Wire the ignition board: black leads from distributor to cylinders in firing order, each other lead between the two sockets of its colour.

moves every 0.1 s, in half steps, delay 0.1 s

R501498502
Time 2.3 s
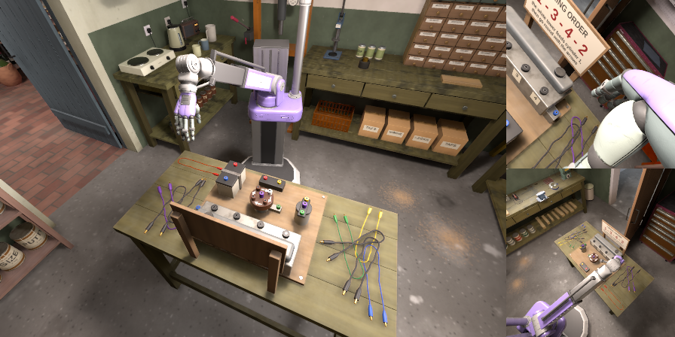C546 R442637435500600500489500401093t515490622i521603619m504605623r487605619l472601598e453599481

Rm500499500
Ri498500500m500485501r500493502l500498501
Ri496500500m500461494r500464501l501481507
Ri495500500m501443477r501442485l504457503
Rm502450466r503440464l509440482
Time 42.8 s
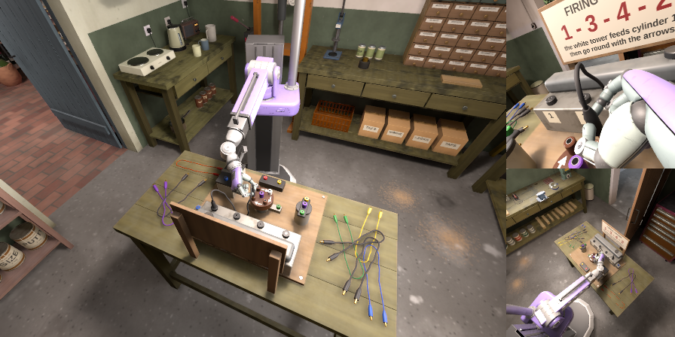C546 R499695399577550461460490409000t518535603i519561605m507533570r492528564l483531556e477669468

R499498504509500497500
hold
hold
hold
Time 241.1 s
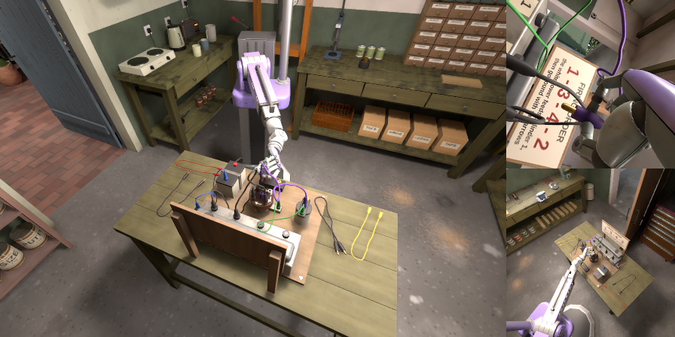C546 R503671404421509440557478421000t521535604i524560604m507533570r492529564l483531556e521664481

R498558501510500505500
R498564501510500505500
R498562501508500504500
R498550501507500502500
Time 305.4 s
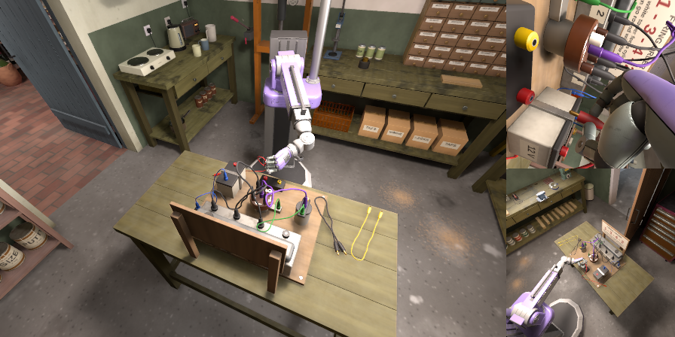C546 R509697441410538521476496403000t518536604i519559605m507533570r492529564l483531557e557669483

Rm500500504
Rt499501499m500500503r500500502l501500504
R496498501
hold
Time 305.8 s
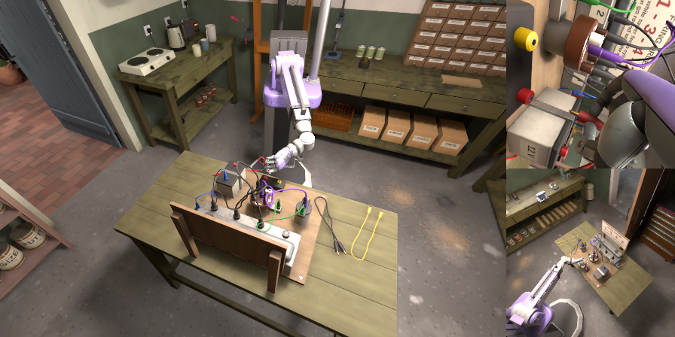C546 R509697441410538521476496403000t518536603i519559604m507533575r492529568l483531560e557669483

hold
hold
hold
R499520503501500504500
R499544503503500508500
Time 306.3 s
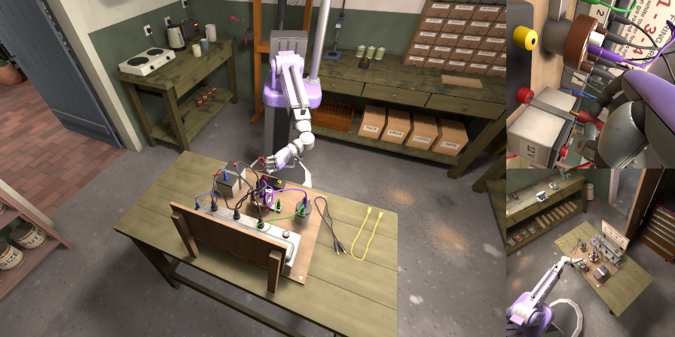C546 R509697441410538521476496403000t518536603i519559604m507533575r492529569l483530561e557669483

R501554502501500508500
R501548502500500506500t500502499i501495498
R499534503501500504500i501494497m500500499r499500497l501501500
R499518503t500503498m500500498l500501499
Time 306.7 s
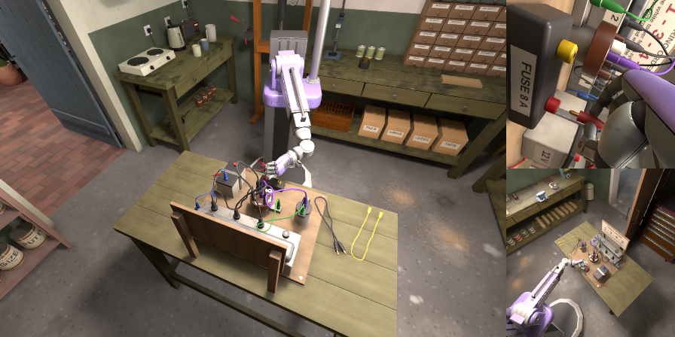C546 R509707442408532521476495403000t518536603i519559604m507533575r492529569l483530561e558679482

R499510503m500500497r500500496l500500498
R499506503t499501499i500496498m500500499r500500497l501500500
R498504501m500500501r500500499l501500502
Rt500502499
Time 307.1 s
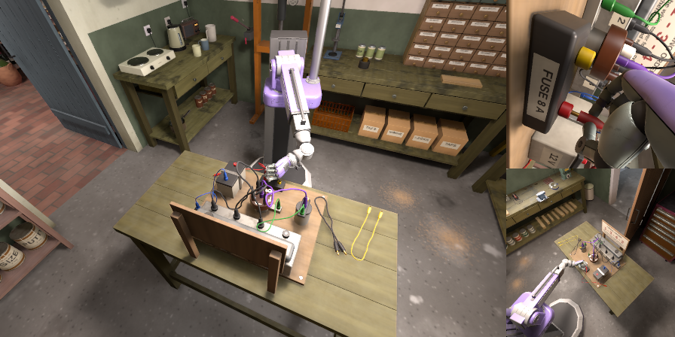C546 R509710442408531521476496403000t518536603i519559604m507533573r492529566l483531559e558682482

Rt500503498i501495497l501500501
Ri501494497m500500499r500500497l501500500
Rt501505497i502492496m500500498
R496504501t502510494i503487492m500500499r500500498
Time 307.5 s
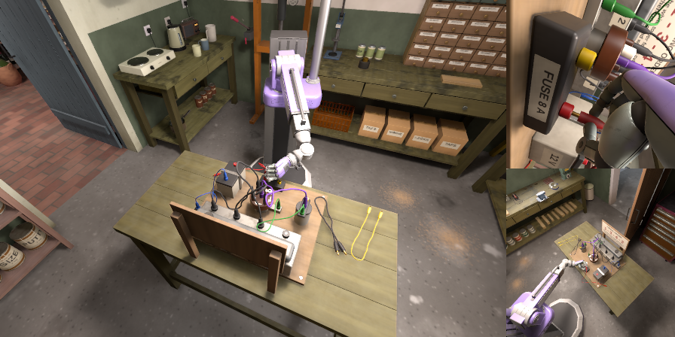C546 R509710442408532521476496403000t517536603i519559604m507533574r492529566l483531559e558682482

R496508501t502515491i503484489m500500499r499500498l501500500
R497510503m500500498r499500497l501500499
R496512501t502517490i504484489
R496514501m500500498
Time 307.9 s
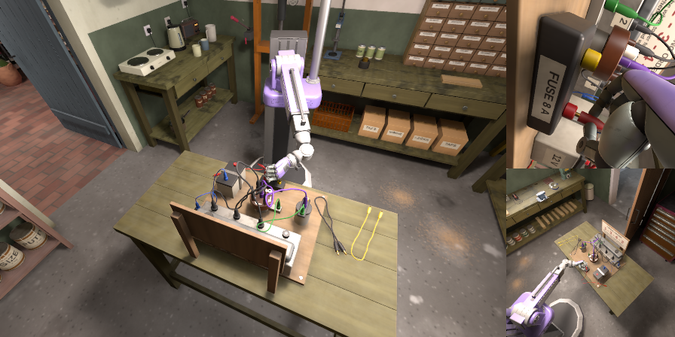C546 R509711442408532521476496403000t517536604i520558604m507533572r492529565l483530558e558683482

R496518501t503516489r500500498
R497520503
R497518503
hold
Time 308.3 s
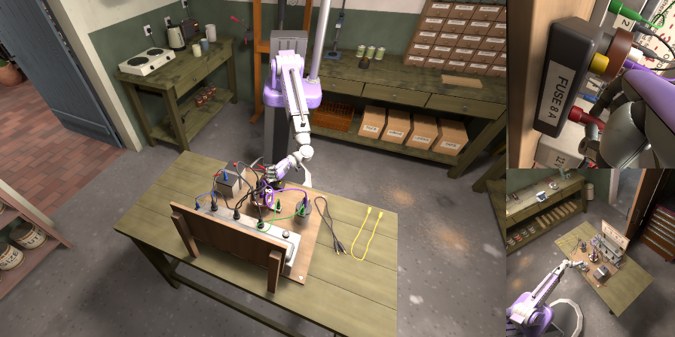C546 R509713442408532521476495403000t515537603i519558604m507533570r492529564l483530557e558685482

R494514502
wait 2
R494504502
R496496501t504512494i503487492l500501500
R496496501t501504498i501496498r500500499l500501500
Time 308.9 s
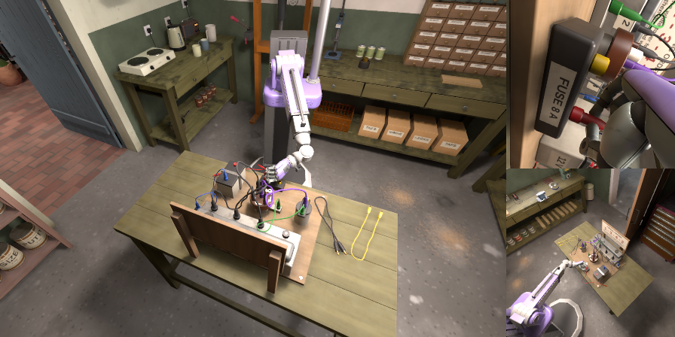C546 R509713442408532521476495403000t515537604i519558604m507533570r492529564l483530557e558685482

Rt499500499i500501500r500500501l500500501
Rt499499499r500500501l500499500
R496498501t499499500
Rt499499500i500501500r500500499
Rt499497500i499503501
Rt499493500i498507501m500500504r500500503l501500504
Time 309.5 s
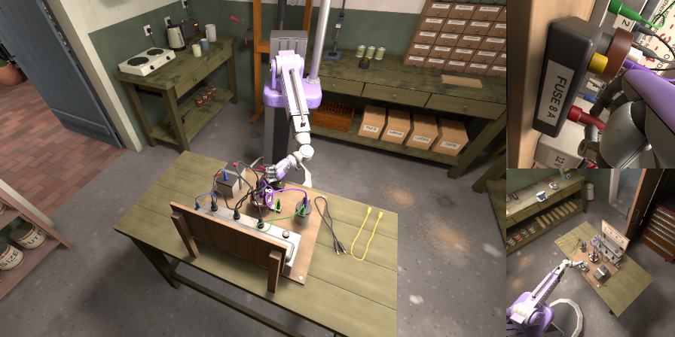C546 R509713442408532521476496403000t515535604i519560604m507533570r492529565l482530557e558684482

Rt501492501i498508501m500501505r499501506l500501508
Rt502496500i499504501m500502511l500501506
R503498501t503499499i500501500m500502507l500502509
R518488498t502497499i500503500r500501503
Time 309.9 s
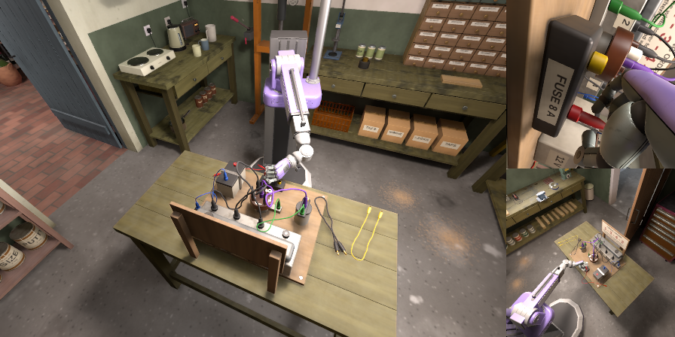C546 R509712442408532521476496403008t515528604i517568605m507533576r492530570l482531563e558684482

R530474493501500497500t500494501i499506500m499501503r500501503l500501506
R514448491502500489500t500493502i499507500r500501503
R486426492504498477500m500501503r500501503
R451422501506496470500m500501503l501501502
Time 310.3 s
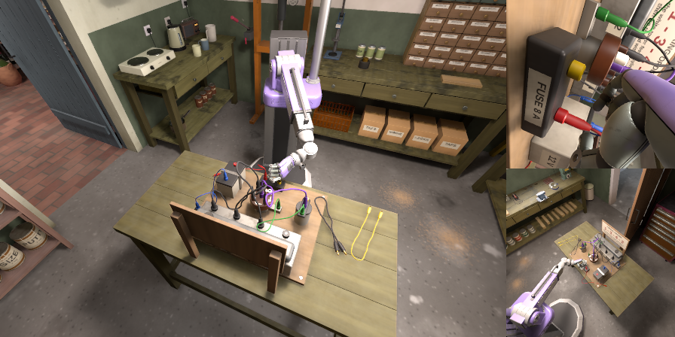C546 R513707440409535522476498403017t517522605i517573605m506535582r492531575l481532569e561678480

R426434506507492468500m500501503
R406452511505490468500r499500501
R399470514502488470500m500501502
R394482520500486472500
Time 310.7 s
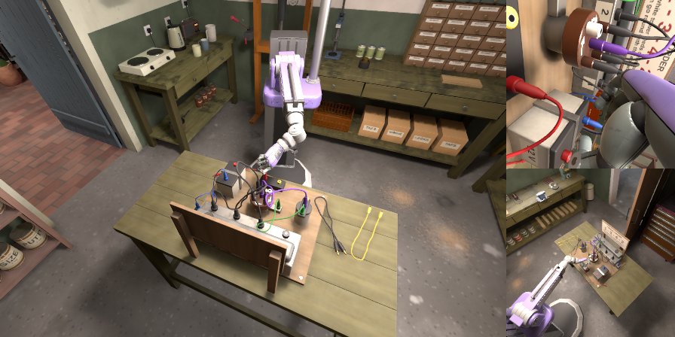C546 R499694441418554520481508402021t517520605i517576605m506536585r492532577l482532571e544657483

R394490524500486477500m500500501
R397496531499486481500
R397502538500486483500t500502499i500498500
R401508543502488487500t500505499i500495500
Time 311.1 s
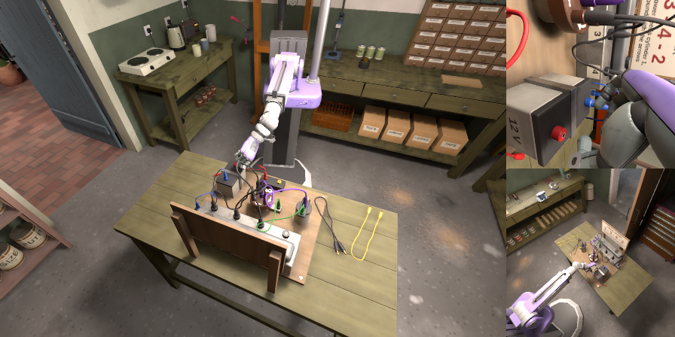C546 R477692445428569512493511401021t517520605i517576605m506536587r491532578l481532571e519649491

R406512545502488489500
R416522544500486489500t500504499i500495500
R427534539496486489500i501495500
R443554531492486490500
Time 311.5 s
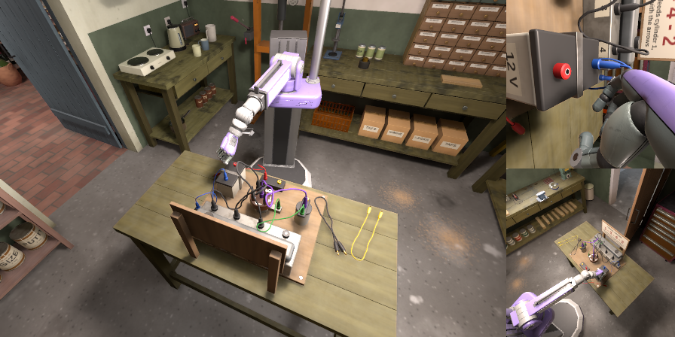C546 R457695454435575506504512401014t517525604i517571605m506536587r491532578l481532571e498649500

R457572522489486493500t500502500
R471586513487488494500t501503500
R481592507488490496500t500502499i500496498m500500499r500499499l501500499
R491578503492494496500t500499500i500499500m500500501r500499500l501500500
